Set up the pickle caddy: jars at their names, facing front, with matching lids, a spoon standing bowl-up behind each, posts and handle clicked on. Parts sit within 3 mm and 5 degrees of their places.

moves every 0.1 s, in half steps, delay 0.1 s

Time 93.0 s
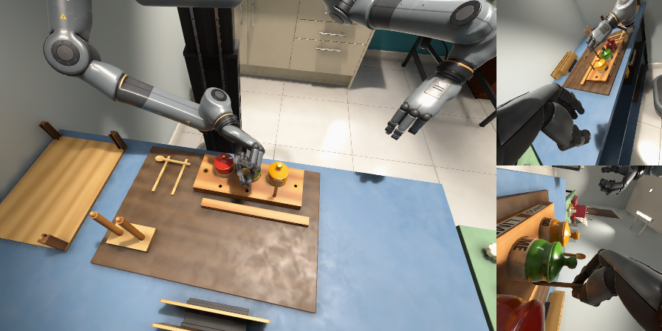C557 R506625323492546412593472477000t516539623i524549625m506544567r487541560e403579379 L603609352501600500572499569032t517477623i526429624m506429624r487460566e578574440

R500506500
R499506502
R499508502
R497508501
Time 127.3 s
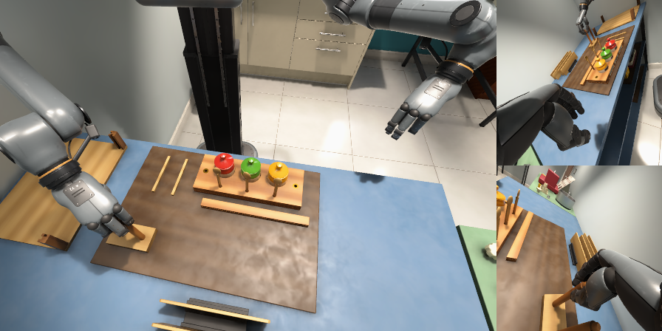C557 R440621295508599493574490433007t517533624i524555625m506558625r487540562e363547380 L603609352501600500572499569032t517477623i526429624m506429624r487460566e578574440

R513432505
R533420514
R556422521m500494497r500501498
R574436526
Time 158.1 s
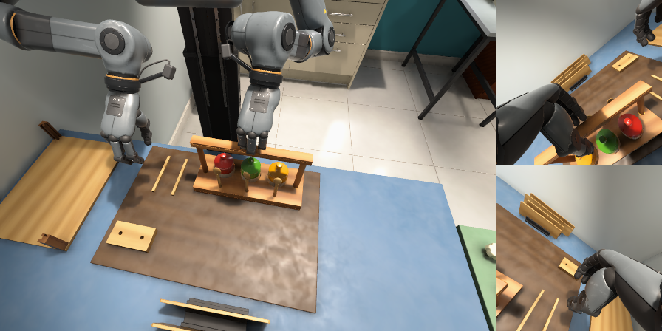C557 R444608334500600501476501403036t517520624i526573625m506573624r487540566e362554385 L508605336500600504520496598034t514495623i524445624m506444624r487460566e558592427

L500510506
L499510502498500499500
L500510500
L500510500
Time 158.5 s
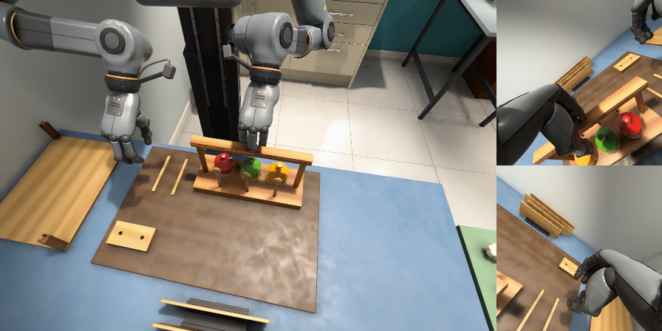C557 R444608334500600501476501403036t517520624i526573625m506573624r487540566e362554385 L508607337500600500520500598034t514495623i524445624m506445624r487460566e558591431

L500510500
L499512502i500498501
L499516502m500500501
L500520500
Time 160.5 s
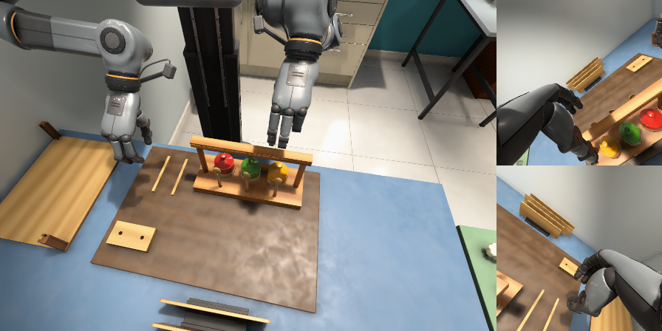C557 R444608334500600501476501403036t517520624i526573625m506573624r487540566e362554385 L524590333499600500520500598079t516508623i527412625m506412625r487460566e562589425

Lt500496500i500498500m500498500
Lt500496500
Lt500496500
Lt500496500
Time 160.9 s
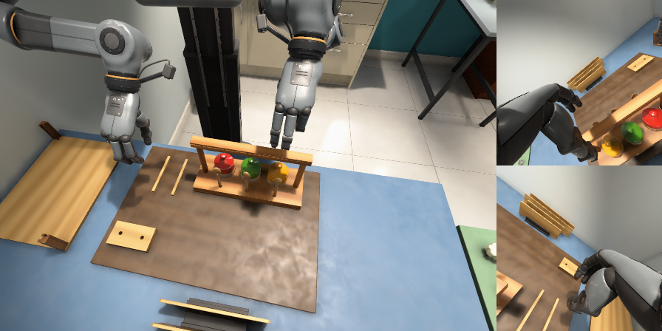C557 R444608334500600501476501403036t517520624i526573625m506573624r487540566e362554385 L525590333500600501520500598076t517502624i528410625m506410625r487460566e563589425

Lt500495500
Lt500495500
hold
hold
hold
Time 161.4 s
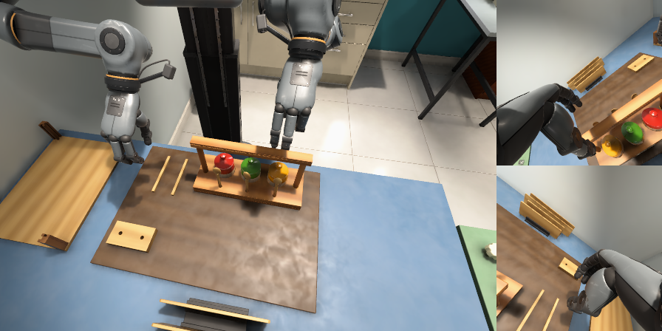C557 R444608334500600501476501403036t517520624i526573625m506573624r487540566e362554385 L525590333500600501520500598071t517497624i528410625m506410625r487460566e563589425

hold
hold
hold
hold
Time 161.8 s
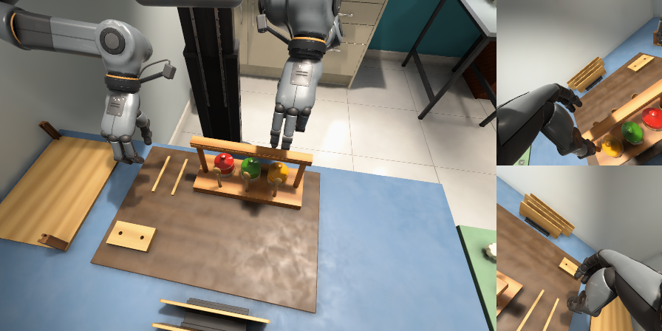C557 R444608334500600501476501403036t517520624i526573625m506573624r487540566e362554385 L525590333500600501520500598070t517497624i528410625m506410625r487460566e563589425

hold
hold
hold
hold
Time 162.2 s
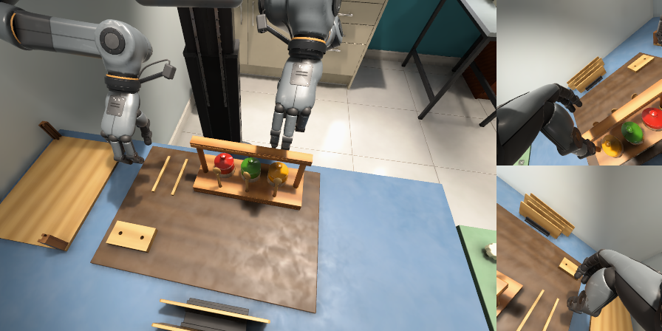C557 R444608334500600501476501403036t517520624i526573625m506573624r487540566e362554385 L525590333500600501520500598070t517497624i528410625m506410625r487460566e563589425

done
